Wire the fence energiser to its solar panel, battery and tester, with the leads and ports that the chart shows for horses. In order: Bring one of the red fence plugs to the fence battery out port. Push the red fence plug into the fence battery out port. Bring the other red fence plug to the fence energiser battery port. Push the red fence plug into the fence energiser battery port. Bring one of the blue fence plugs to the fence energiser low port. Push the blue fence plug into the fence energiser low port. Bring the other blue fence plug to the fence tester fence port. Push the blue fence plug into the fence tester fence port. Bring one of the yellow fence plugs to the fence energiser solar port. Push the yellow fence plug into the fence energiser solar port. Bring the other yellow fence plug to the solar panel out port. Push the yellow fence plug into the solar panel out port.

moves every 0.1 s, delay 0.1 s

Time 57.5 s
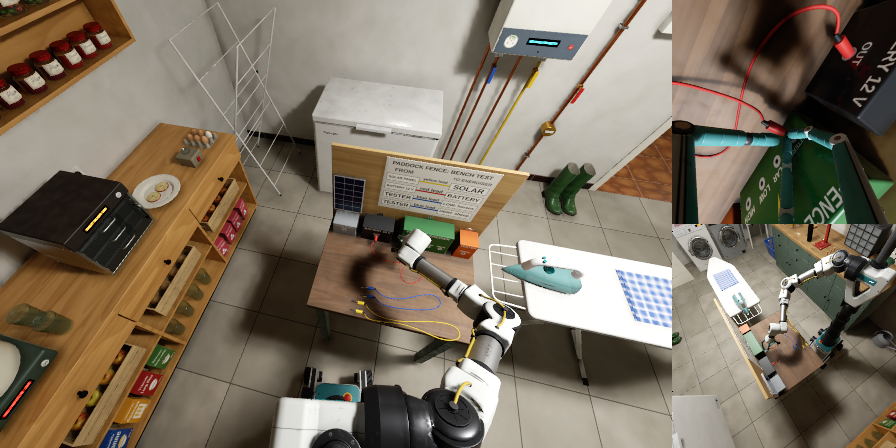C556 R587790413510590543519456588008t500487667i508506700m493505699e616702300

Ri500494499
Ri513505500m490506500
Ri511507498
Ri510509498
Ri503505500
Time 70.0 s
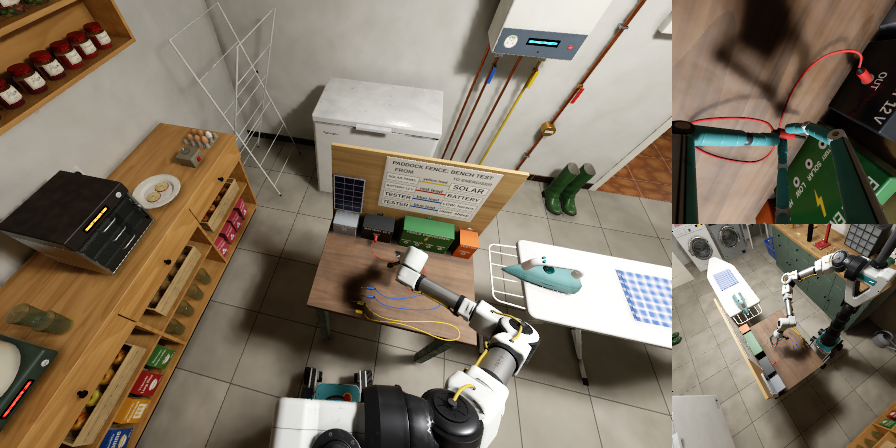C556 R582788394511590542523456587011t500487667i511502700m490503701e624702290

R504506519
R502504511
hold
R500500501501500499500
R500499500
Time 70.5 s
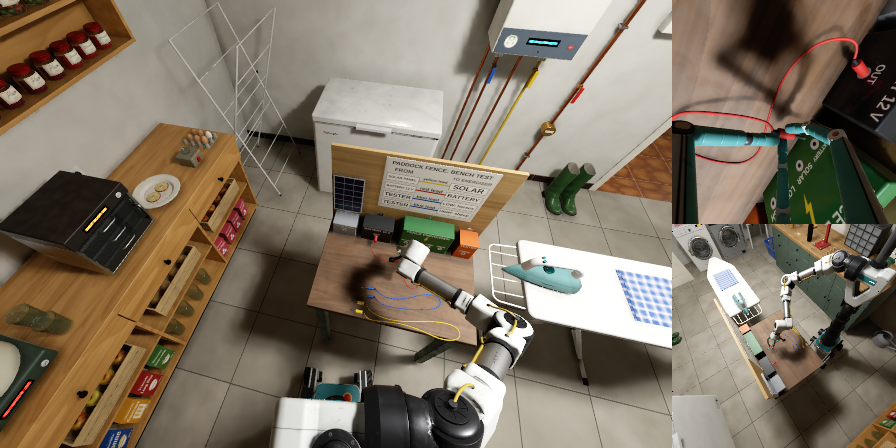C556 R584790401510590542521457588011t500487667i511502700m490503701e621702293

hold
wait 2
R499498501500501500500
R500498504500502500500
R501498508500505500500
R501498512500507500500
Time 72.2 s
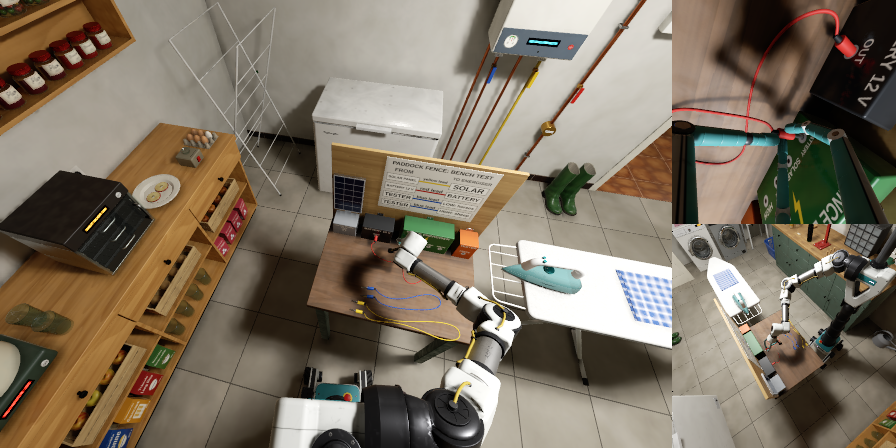C556 R586790409514590541529456585011t500487667i511501700m490503701e616703299

hold
R499498502
R500498504
R501497507
R502497509
R502497510
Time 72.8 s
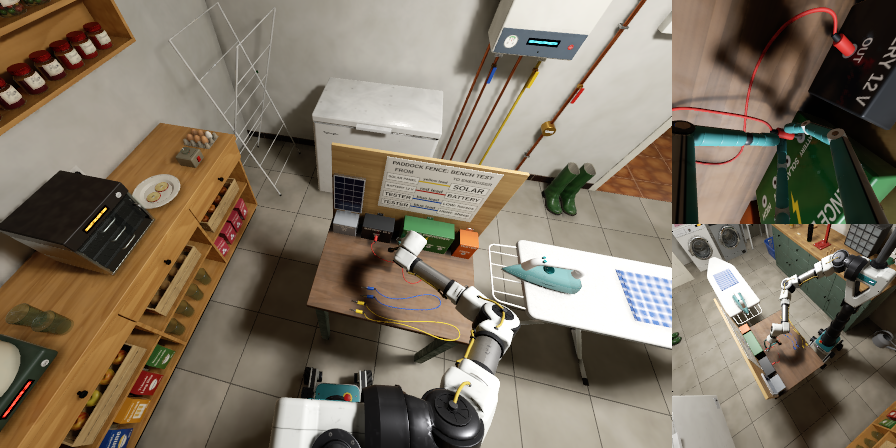C556 R586790410514590541529456585010t500487667i511500699m489502701e615703300

R502497511
hold
R501498506
hold
hold
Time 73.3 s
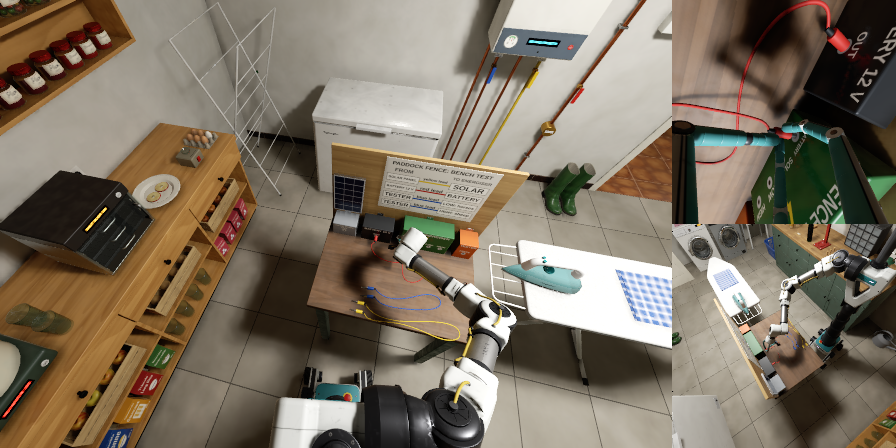C556 R587790413514590541529457585011t500487667i510497699m489498700e614703302

hold
Ri513508500m487507500
Ri511507498m488507499
Ri510506498m488507499
Ri507506500m494505500
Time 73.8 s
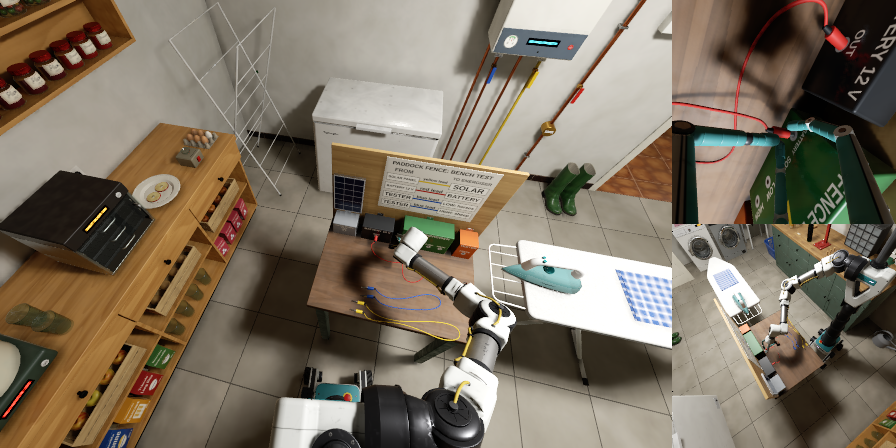C556 R587789413514590541529456585024t500487667i520503697m478505699e613703302

Ri500505502m502504501
Ri497505503m505503501
hold
Ri497501501m503501500
Ri498501500
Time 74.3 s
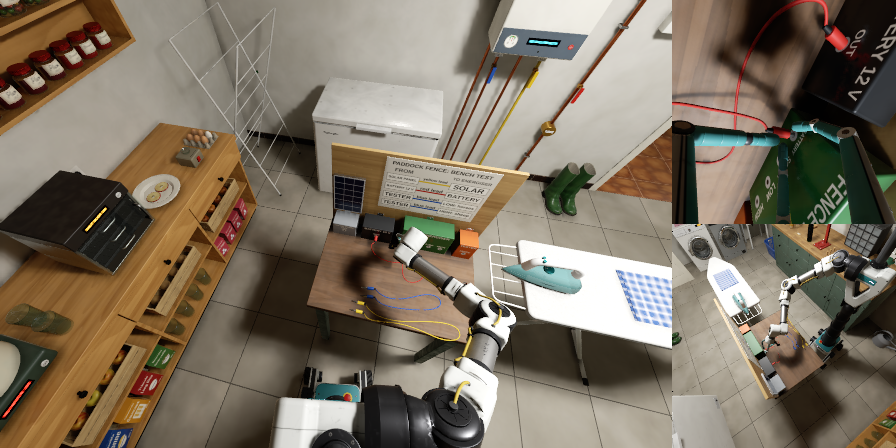C556 R587789413514590541529456585023t500487667i519509700m482509700e613703302

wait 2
R498499496500499500500
R498500492500497500500
R496501485500495500500
R496502480501493500500e514497487
R495502480501493500500
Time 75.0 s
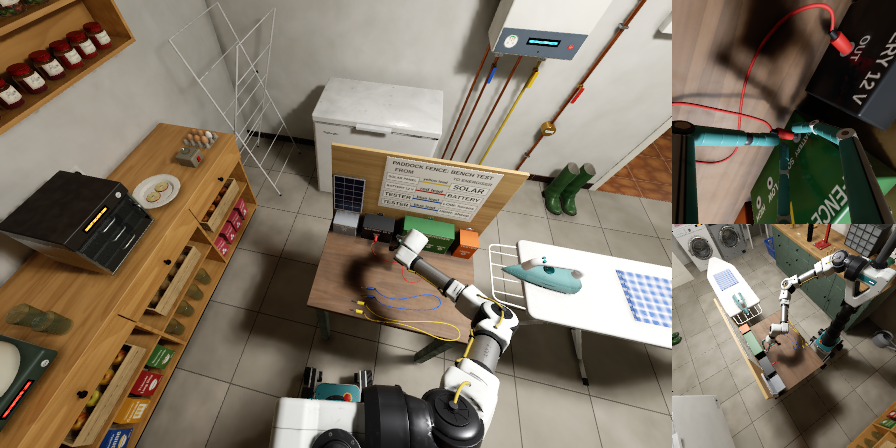C556 R586790411513590542526456586023t500487667i517510699m482510700e615703300

R496502483500494500500
hold
hold
hold
hold
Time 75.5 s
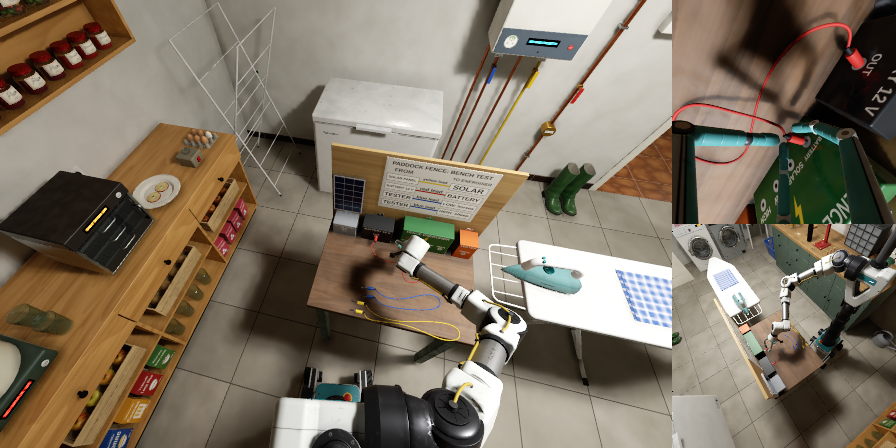C556 R585791406510590543521456588023t500487667i517510699m482510700e618702297

hold
R499498499i490494500m510495500
Ri483490496m517490496
hold
Ri490495497m510495497
Ri484493494m516493494
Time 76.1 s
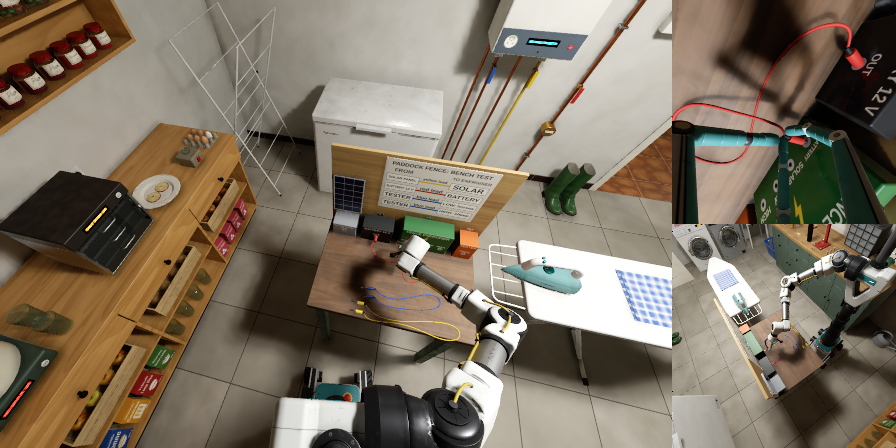C556 R585791406510590543521456587008t500487667i508503698m492503699e618702296

Ri478491491m522491490
Ri476491489m525491489
Ri474493488m526493488
Ri473495488m527496488
Ri472498488m529498488
hold
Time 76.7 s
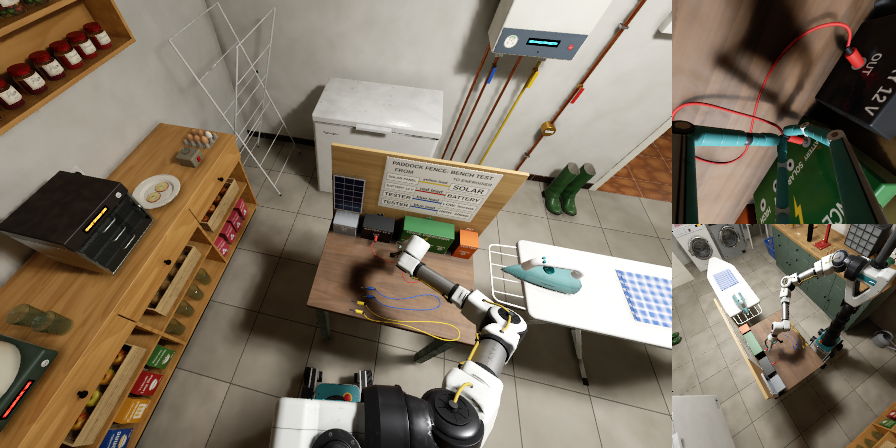C556 R585791406510590543521456587006t500487667i507501698m493501698e618702297

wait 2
R500498501
R500497504
R501496507
R502496511
R502496513
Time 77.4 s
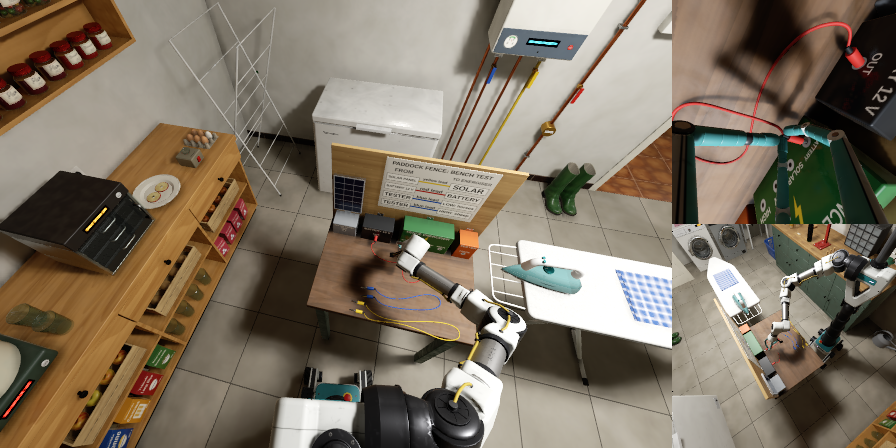C556 R586791407510590542521457588006t500487667i507500698m493500698e618702298

R503495515i487500497m512500497
R504495516i481503495m517504496
R504494517i475507494m522509495
R504494517i473506493m524508494
R504494518502500499500i472505492m525507493
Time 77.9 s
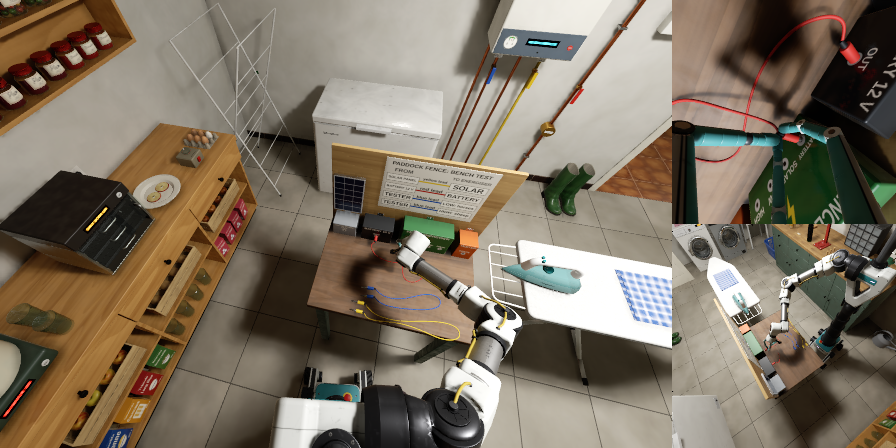C556 R586791411510590541521457588010t500487667i508492696m493492696e617702301

Ri470504489m527506491
hold
R502497505
R501497501i489515498m513515499
R499499495i488515497m514514498
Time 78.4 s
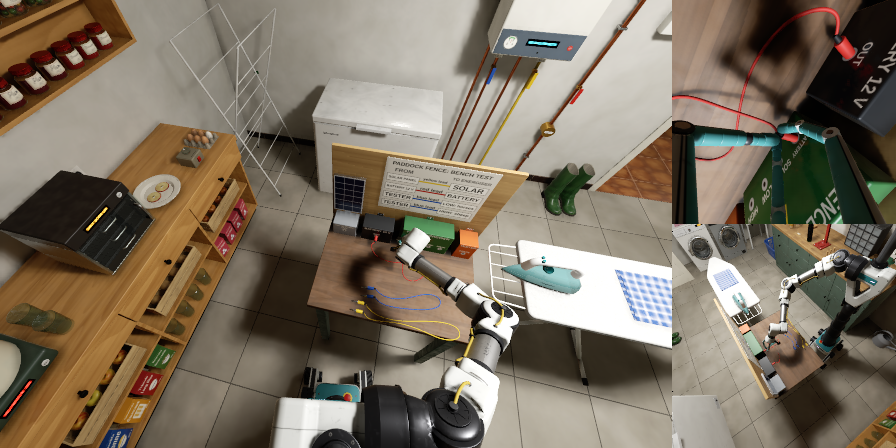C556 R587790413510590542521457588011t500487667i506492697m492492696e615702302

R498500490i487514496m516513497
R497500489i483512494m518511495
R496499490i477508493m522509494
R496499493i470504490m526506492
hold
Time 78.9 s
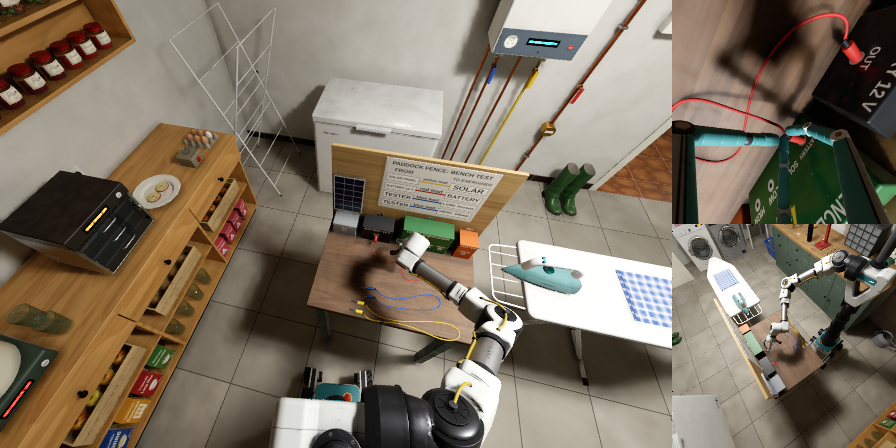C556 R586791409510590543520456588009t500487667i509506698m494506698e617703298

R498497498
hold
hold
Ri507505500m489506500
Ri514508499m487507499
Ri513507499m489507498
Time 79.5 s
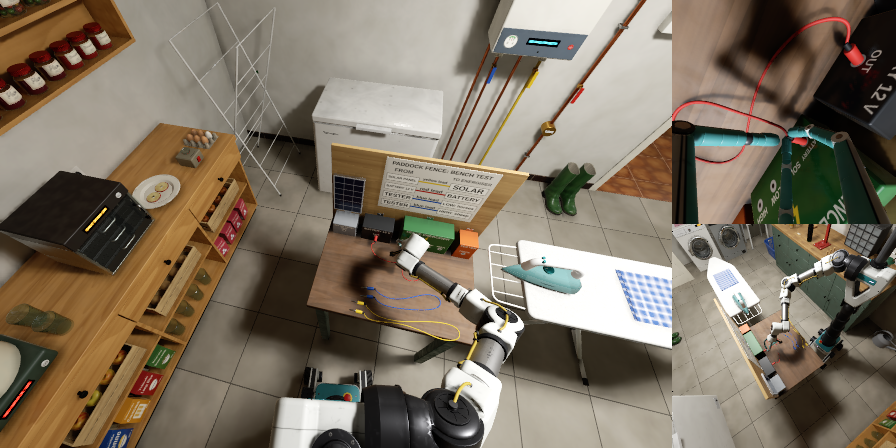C556 R586791408510590543521456587011t500487667i508509699m493509699e617703297

Ri512506500m487507499
Ri501499501m496500501
Ri498496501m500497502
Rm503495502
Ri498497501
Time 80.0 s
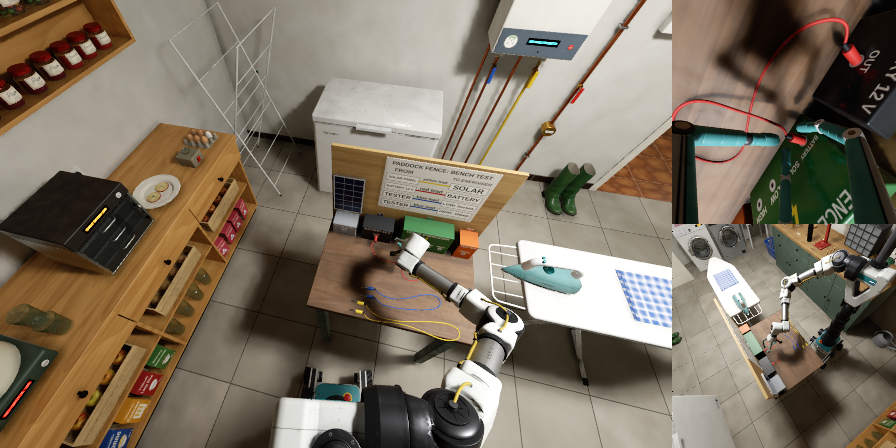C556 R586791408510590543520456587031t500487667i521514699m478515699e617703297

Rm501498500
R499499499
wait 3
R499494498
R499489497
R498478496e509489499
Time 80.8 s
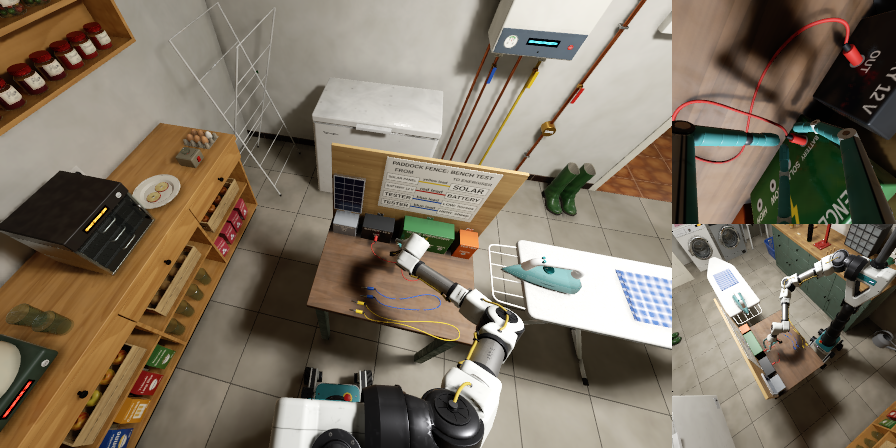C556 R586791408510590543520456587026t500487667i519512700m481512699e617703297

R497468494500499500500
R494461489500495500500
R490459484500490500500
R485467478500483500500
R482477476500478500500
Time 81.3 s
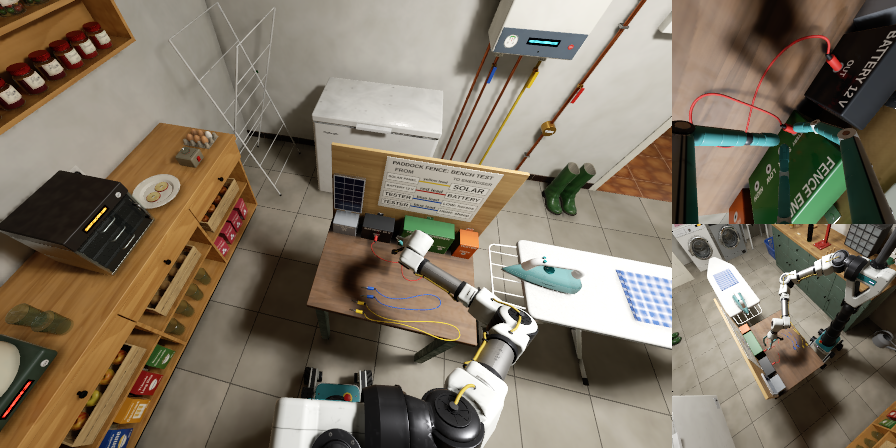C556 R583777404507590544513455589026t500487667i519512700m481512699e624696294

R479489474500475500500
R478497475499473500500
R478501474499473500500
R478503475499473500500e513489486
R477504475500473500500e512488488
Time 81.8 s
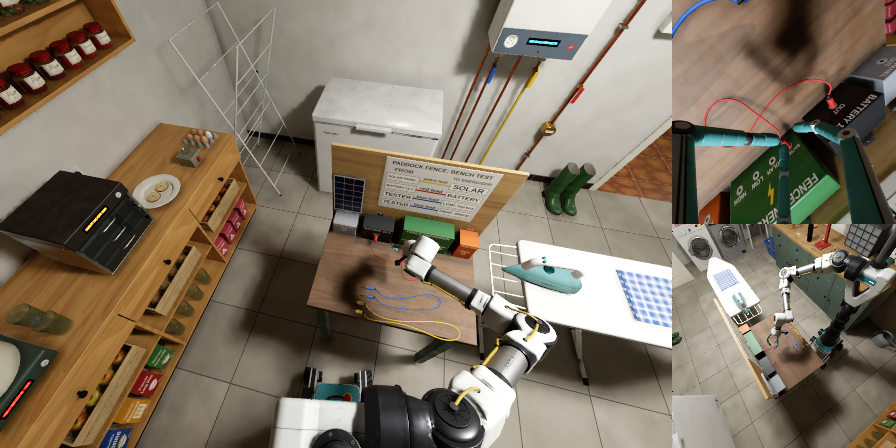C556 R575775396494590544486456589026t500487667i519512700m481512699e629693290

R478504475500473500500e510489490
R478504475500472501500
R478504475500472501500
R478504475500472500500
R477504476500473500500
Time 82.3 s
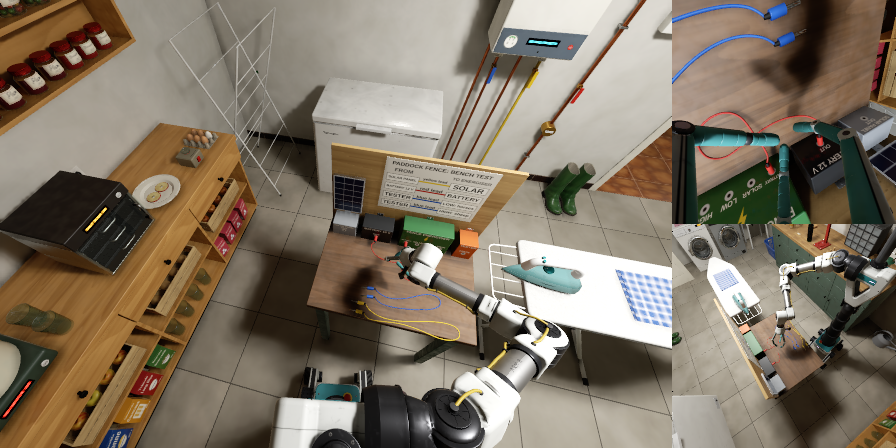C556 R566778387478590539455456578026t500487667i519512700m481512699e632690286

R477504476500473500500
R478504477500473500500
R478504476499472500500
R477503476499472500500
R476503476499472500500
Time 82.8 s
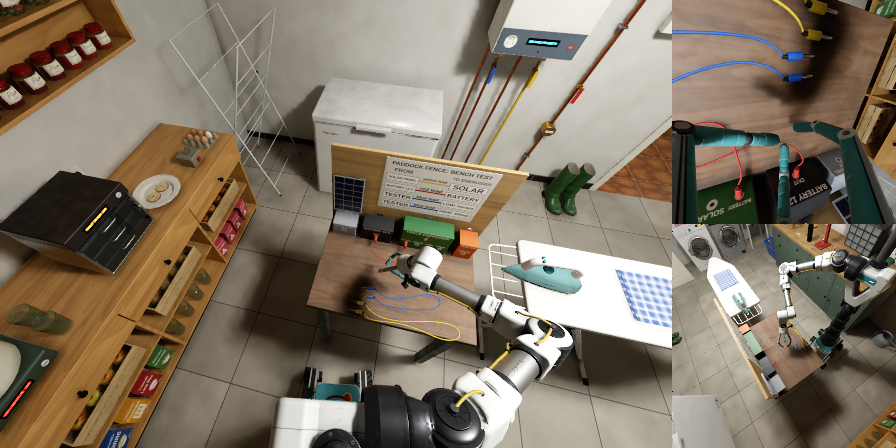C556 R557780377466590528431456557026t500487667i519512700m481512699e633688285

R476504477500473500500
R477504477500473500500
R478504478500475500500
R481503481500478500500
R483502484500481500500
